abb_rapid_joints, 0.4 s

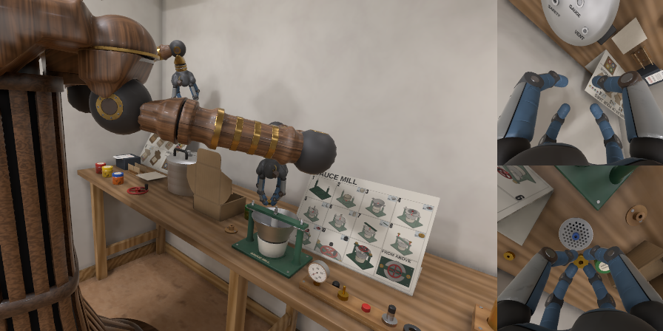R joints 37 80 -92 103 79 -89 -33, 671 -113 889, 1 0 -100, -16 99 0, 22, tips 0 -19 179, 22 0 179, 0 22 179, -20 1 178. L joints 83 100 -66 110 91 -98 40, 607 546 1229, 29 17 -94, -93 -17 -32, 69, tips 0 45 179, 45 0 179, 0 -44 179, -44 0 178. Torso joints 282. Base. Camera -72 -902 1304, 60 76 -25, 80 -60 8
T_ROB_R: MoveAbsJ [37.2,80.3,-92.3,102.6,79.4,-89.4,-33.3], vmax, fine, tool0;
T_ROB_R: g_MoveTo 21.8;
T_ROB_R: Set_thumb [0.0,-19.2,179.3];
T_ROB_R: Set_index [21.6,0.4,178.9];
T_ROB_R: Set_middle [-0.2,22.2,179.1];
T_ROB_R: Set_ring [-20.1,0.5,178.5];
T_ROB_L: MoveAbsJ [83.3,100.4,-66.2,110.3,91.1,-97.9,39.9], vmax, fine, tool0;
T_ROB_L: g_MoveTo 69.4;
T_ROB_L: Set_thumb [0.0,44.5,178.8];
T_ROB_L: Set_index [44.6,0.0,178.5];
T_ROB_L: Set_middle [-0.1,-44.5,178.6];
T_ROB_L: Set_ring [-44.1,-0.3,178.5];
Set_torso [282.3];
Set_base [0.0,0.0,0.0];

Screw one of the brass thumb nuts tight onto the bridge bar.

T_ROB_R: MoveAbsJ [39.3,83.4,-92.0,110.1,82.5,-90.2,-54.7], vmax, fine, tool0;
T_ROB_R: g_MoveTo 7.3;
T_ROB_R: Set_thumb [0.0,-5.2,172.4];
T_ROB_R: Set_index [3.9,-0.2,169.7];
T_ROB_R: Set_middle [-0.2,3.4,169.3];
T_ROB_R: Set_ring [-3.8,0.2,169.1];
T_ROB_L: MoveAbsJ [83.3,100.5,-66.2,110.2,91.1,-98.0,39.9], vmax, fine, tool0;
T_ROB_L: g_MoveTo 69.3;
T_ROB_L: Set_thumb [0.0,44.5,179.3];
T_ROB_L: Set_index [44.8,0.0,178.3];
T_ROB_L: Set_middle [-0.1,-44.7,178.4];
T_ROB_L: Set_ring [-44.4,-0.3,178.6];
Set_torso [281.3];
Set_base [0.0,-0.2,0.0];
